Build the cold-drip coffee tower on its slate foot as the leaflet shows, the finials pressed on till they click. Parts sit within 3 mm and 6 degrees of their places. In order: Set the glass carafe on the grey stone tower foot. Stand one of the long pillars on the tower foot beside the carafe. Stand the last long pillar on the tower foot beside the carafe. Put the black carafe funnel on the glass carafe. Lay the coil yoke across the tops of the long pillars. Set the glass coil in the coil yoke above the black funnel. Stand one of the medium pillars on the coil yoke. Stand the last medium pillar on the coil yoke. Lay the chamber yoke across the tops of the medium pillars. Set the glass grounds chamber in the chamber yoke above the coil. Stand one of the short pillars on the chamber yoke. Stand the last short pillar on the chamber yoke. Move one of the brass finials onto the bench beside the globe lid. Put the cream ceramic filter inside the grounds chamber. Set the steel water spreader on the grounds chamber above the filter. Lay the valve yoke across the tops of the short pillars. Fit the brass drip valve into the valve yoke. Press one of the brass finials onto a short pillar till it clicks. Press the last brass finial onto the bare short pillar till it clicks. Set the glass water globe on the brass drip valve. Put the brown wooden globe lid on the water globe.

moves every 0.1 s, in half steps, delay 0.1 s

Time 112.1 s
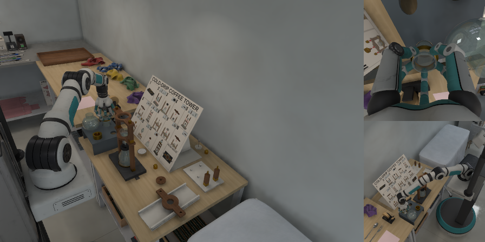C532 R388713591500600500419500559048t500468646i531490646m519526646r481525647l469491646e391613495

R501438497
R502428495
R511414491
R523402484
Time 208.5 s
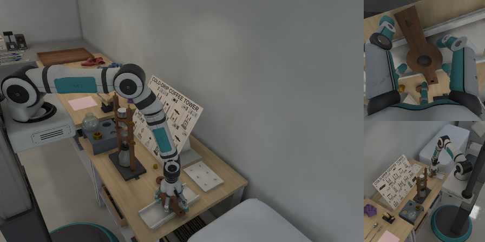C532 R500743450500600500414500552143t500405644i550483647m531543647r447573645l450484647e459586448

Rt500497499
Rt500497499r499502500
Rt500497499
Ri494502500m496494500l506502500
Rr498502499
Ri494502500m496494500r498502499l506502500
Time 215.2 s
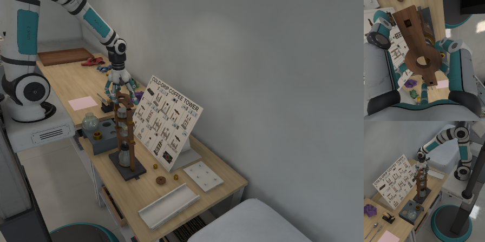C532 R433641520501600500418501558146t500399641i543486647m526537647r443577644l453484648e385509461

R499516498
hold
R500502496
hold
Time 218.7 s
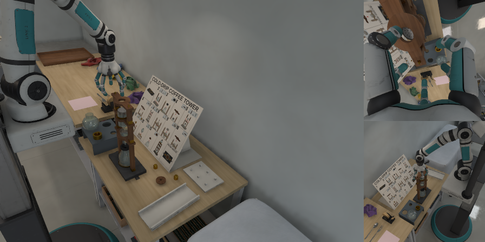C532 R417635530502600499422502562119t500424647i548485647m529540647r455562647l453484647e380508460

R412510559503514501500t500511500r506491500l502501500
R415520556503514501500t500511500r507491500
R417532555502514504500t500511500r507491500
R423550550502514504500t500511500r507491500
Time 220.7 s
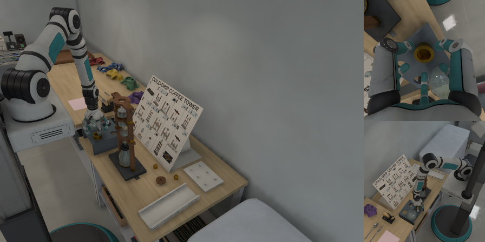C532 R383716554500600500441500581077t500453647i544486646m527538646r472537647l456486646e380555523

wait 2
R498498496
hold
R499502498t500504500i497501500m498498500r502497500l503501500
R501508497t500505500i496501500m497496500r503496500l504501500
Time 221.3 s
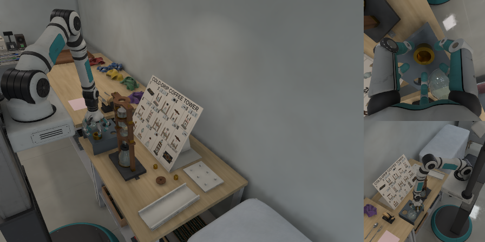C532 R383717554500600500441500581077t500454647i544486646m527538646r472537647l456486646e380557524

R501518497t500505500i496501500
R501528497t500505500i496501500m498496500r503496500l504501500
R499530498t500505500i496501500m498496500r503496500l504501500
R498524496t500505500i496501500m498496500r503496500l504501500
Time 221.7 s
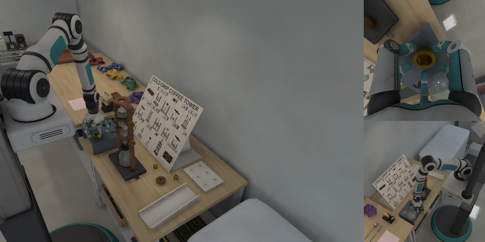C532 R384722554500600500441500581065t500460647i539487646m524533646r476533646l460487646e380561526

R498512496t500505500i496501500m497497500r503496500l504501500
R499504498t500505500i496502500m497497500r503496500l504501500
Rt500505500i496502500m497497500r503496500l504501500
Rt500502500i496502500m498497500r503496500l504501500
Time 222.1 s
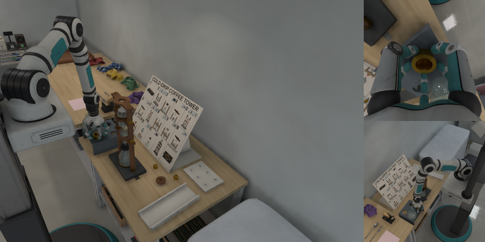C532 R383725554500600500441500581055t500466647i535489646m521530646r479528646l465488646e380564527

Rt500499500i496501500m498496500r501499500l504501500
Ri496501501m498497501r500500499l504501501
Ri496501500m497497500l504501500
Rt500502500i499500500m499499500r501498500l501500500
R501498497t500510497i489504495m493490495r508489496l511504495
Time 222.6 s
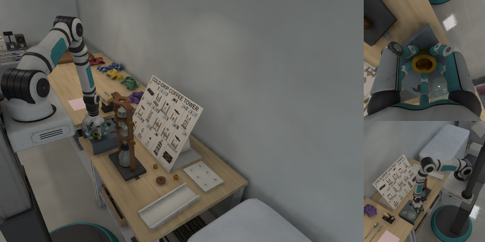C532 R383725554500600500441500581052t500465647i531490647m519526647r480528646l468489647e380564527

Rt500518493i478507489m486481489r515480490l522508489
R499492498t500522489i471509483m482475483r519475484l529510484
R499478498i472509484m482477484l528509485
R499462498i473509485
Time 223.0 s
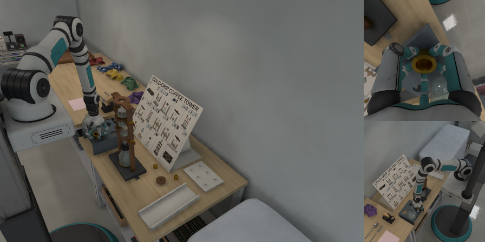C532 R383725554500600500441500581047t500469646i529490646m519525646r481526646l470491646e381564527

R501450497l528507485
R500444496
R499438498
R499428498
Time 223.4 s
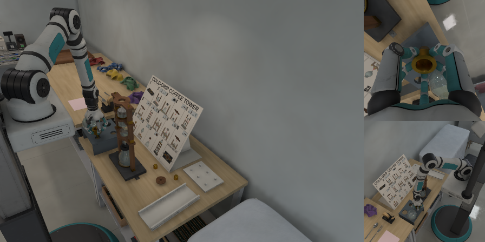C532 R384714553500600500441500581047t500469646i529491646m518525646r481526646l470491646e380556523

R499410498
R499396498
R499390498
R500388496
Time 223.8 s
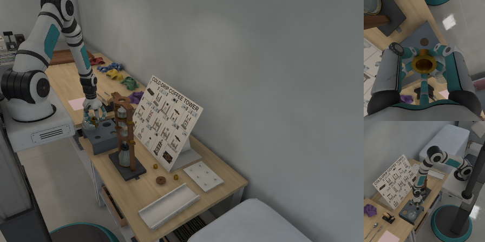C532 R383695554500600500441500581047t500469646i529491646m518525646r481526646l470491646e379541514

R501386497
R499388498
R499388498
R504388494i474509486m481478485r518475483l528506485
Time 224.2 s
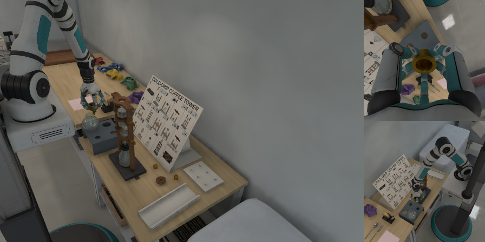C532 R384671554500600500441500581047t500469646i529491646m518525646r481526646l470491646e377525499

R513388490
R524394481
R536400472
R550408464
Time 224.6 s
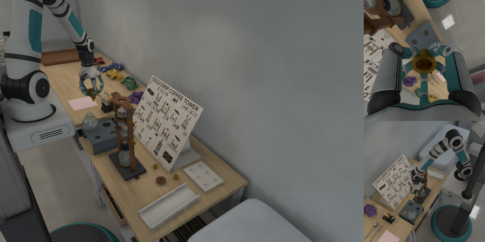C532 R387648551500600500441500581047t500469646i529491646m518525646r481525646l470490646e376514481

R560418457
R569432449
R578444443
R583454441
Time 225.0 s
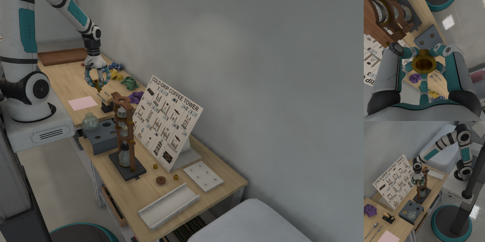C532 R401632542500600500441500581047t500468646i529491646m518525646r481525646l470490646e377509465

R585460440
R586464437
R588466436
R583476441
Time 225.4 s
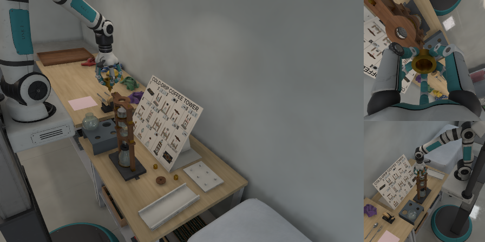C532 R419624529500600501441499581047t500468646i529491646m518525646r481525646l470490646e377507455

R573494447
R553512462i475509486m482478485r520476483l528507485
R528524479
R509522492
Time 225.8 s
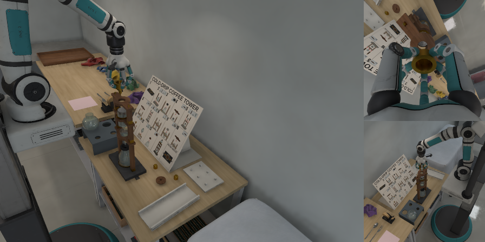C532 R433623520500600500441499581047t500468646i529491646m518525646r481526646l470490646e378507453

hold
hold
hold
R501498497500518500500
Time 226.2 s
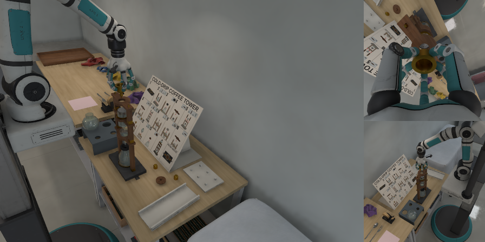C532 R433626520500600500441500581047t500468646i529491646m518525646r481526646l470490646e379507454

R501498497500538500500
R499498498500562500500
R498498496500582500500
R500496496500592500500
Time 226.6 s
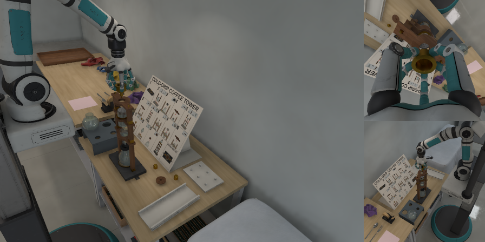C532 R433626520500600500472500596047t500468646i529491646m518525646r481526646l470490646e379507454

R500496496500596500500
R501498497502596499500
R499498498502596499500
R500496496500596500500
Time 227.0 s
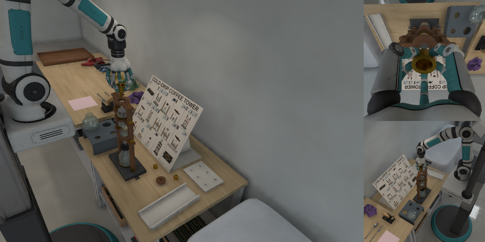C532 R433626520500600500541500591047t500468646i529491646m518525646r481526646l470490646e379507454

R500496496500596500500
R500498496500596500500
R498498496500596500500
R499498498502596499500
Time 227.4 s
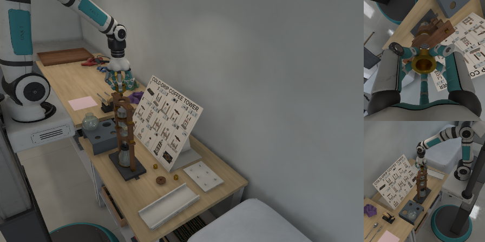C532 R433626520500600499591500542047t500468646i529491646m518525646r481526646l470490646e379507454

R501498497502596499500i475508487m482479485r521476482
R500496496501596502500
R500496496501596502500
R500498496500596500500
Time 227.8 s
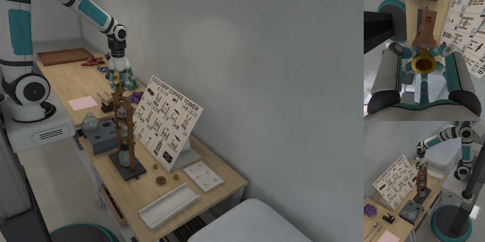C532 R433626520500600500596500473047t500468646i529491646m518525646r481526646l470490646e379507454

R498498496500592500500
R498498496500572500500
R500496496500548500500
R500496496500524500500
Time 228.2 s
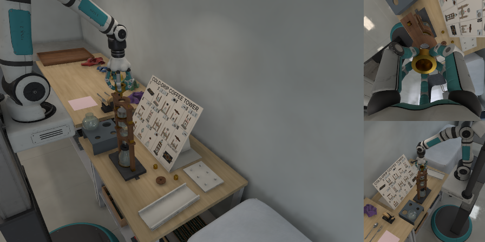C532 R433626520499600500564500423047t500468646i529491646m518525646r481526646l470490646e379507454

hold
R499498498500502500500
hold
hold
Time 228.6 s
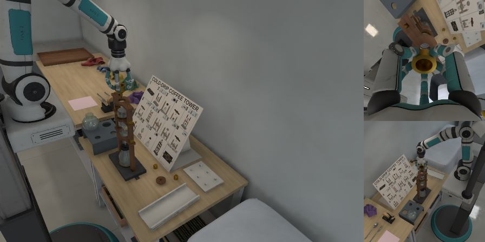C532 R433626520499600499558500419047t500468646i529491646m518525646r481526646l470490646e379507455

R500506496
R502514495
R503518497
R501518497
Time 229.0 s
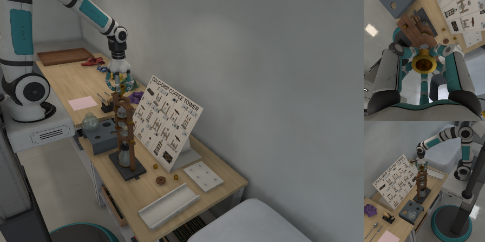C532 R433628520499600499559500419047t500468646i529491646m518525646r481526646l470490646e380507455

R501522497
R500528496m481480486l527506486
R500532496
R499532498
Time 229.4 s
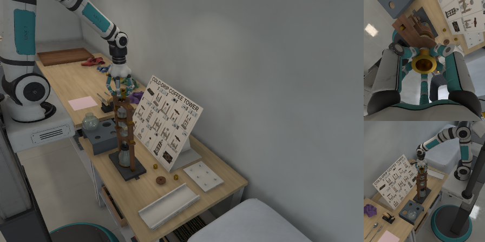C532 R434634520499600499559500419047t500468646i529491646m518525646r481526646l470490646e383508458

R498528496
R498518496
R500508496
hold
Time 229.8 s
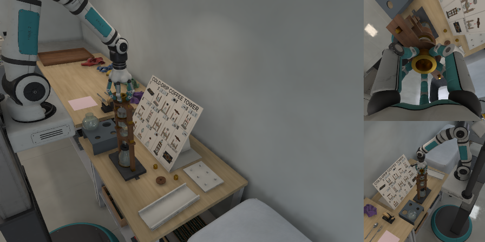C532 R434640520499600499559500419047t500468646i529491646m518525646r481526646l470490646e385509462

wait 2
R499500498t500511496i487505495m490489494r511486492l515503494
R498502496t500499500i499500500m500499500r500499500l501500500
Ri501500500m500501500r500501500l499500500
R500500496
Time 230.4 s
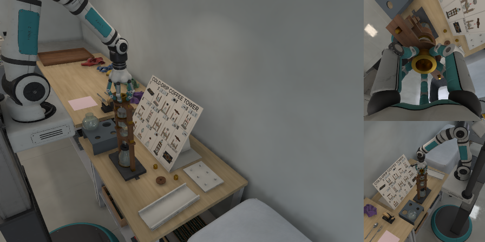C532 R434640520499600500559500419049t500467646i530490646m519526646r480526646l469490646e386509462

Rt500500499m500501500r500501500
Rt500499500i501500500l500499500
Rt500495500i505498500m503504500r498503500l496498500
R498496496t500492500i509497500m505507500r496506500l493497500
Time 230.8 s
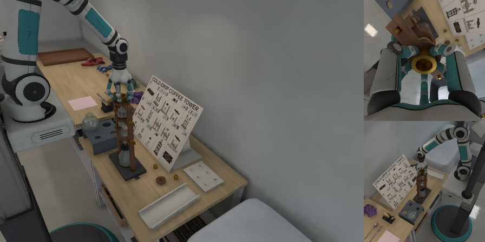C532 R434640520499600499559500419052t500466646i531490646m520527646r480528646l467489646e386509462

R498486496l493498500
R503470497t500497500i505498500m503504500r498503500l496499500
R513446495m501501500
R527434493
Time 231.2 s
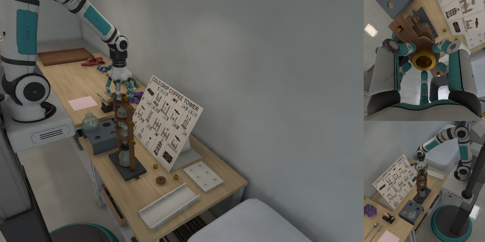C532 R434636520499600499559500419066t500459646i539487646m524533646r476533646l461487646e384509460

R561462489500496500500
R592502487500490500500
R605532486500484500500
R603544487499480498500
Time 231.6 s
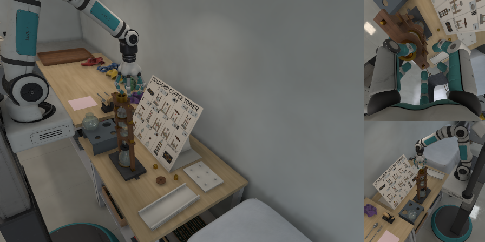C532 R449631518499600500562500422066t500459646i539487646m524533646r476533646l461487646e387509460

R594558486501478497500
R583570486501478497500
R569584488501484497500
R554594490
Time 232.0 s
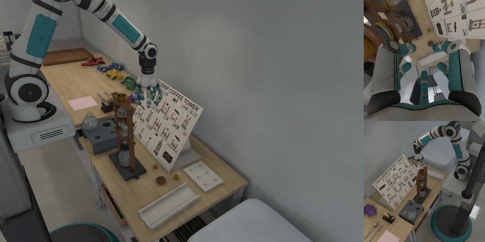C532 R468644516499600500574500432066t500459646i539487646m524533646r476533646l461487646e403516468

R538602493
R524606494
R509610496
R501610497
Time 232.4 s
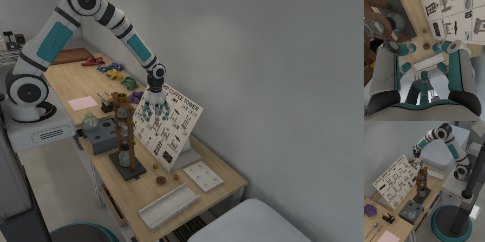C532 R476666516500600500575500433066t500459646i539487646m524533646r476533646l461487646e418527476

R497610499
R499610498
R499610498
R498610496
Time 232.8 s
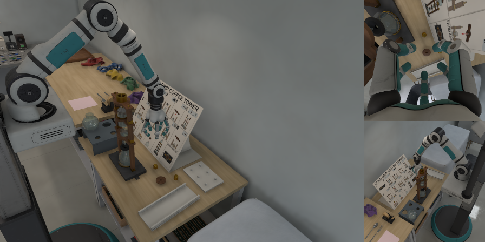C532 R476691516500600500575500433066t500459646i539487646m524533646r476533646l461487646e429540483

R497610497
R498610496
R499610498
R499608498
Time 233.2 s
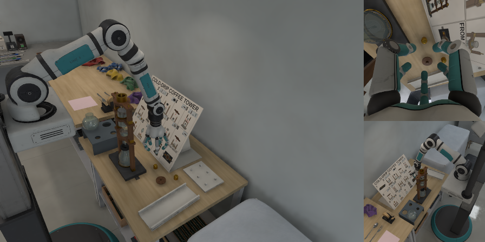C532 R476715515500600500575500433066t500459646i539487646m524533646r476533646l461487646e438558489

R499600498
R499588498
R499564498
R498538496
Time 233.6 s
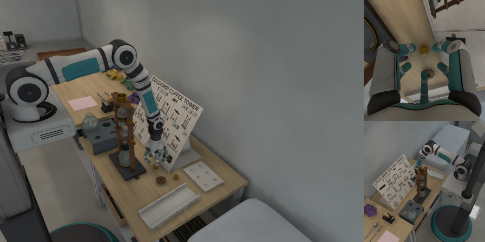C532 R476736516500600500575500433066t500459646i539487646m524533646r476533646l461487646e443577493

R499516498
hold
hold
hold
hold
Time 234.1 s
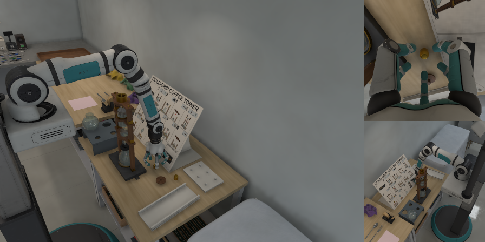C532 R476740516500600500575500434066t500459646i539487646m524533646r476533646l461487646e444583493

hold
hold
R500496500
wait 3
R499506498t500502500i498501500m498498500r502498500l503501500
R498514496t500506500i494502500m496495500r504495500l506502500
